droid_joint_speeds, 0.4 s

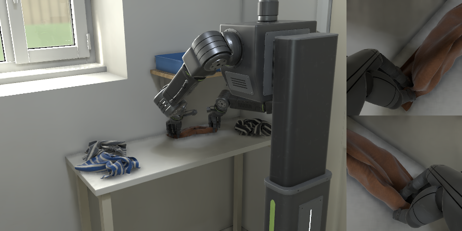R joints 22 19 -33 82 1 -63 49, 566 -178 819, 1 3 -100, 97 -26 0, 8, tips 11 28 105, 20 47 107, 3 49 106, -10 40 102, -23 42 92. L joints 47 7 -69 53 25 -41 43, 613 0 813, 0 -7 -100, -97 24 -2, 0, tips 13 -31 105, 18 -43 106, 5 -42 105, -10 -38 102, -24 -40 92. Torso joints 823. Base. Camera -828 902 1420, 82 -50 -29, -53 -85 -3

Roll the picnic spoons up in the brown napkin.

[0.00, 0.00, 0.00, 0.01, 0.00, -0.01, 0.00, 1.00, 0.002, 0.009, -0.005, -0.001, -0.008, -0.004, 0.002, -0.006, -0.001, 0.000, 0.000, 0.000, 0.000, -0.003, 0.000, 0.00, 0.00, 0.00, 0.00, 0.00, 0.00, 0.00, 1.00, 0.000, 0.000, 0.000, 0.000, 0.000, 0.000, 0.000, 0.000, 0.000, 0.000, 0.000, 0.000, 0.000, 0.000, 0.000, 0.000, 0.000, 0.000, 0.000]
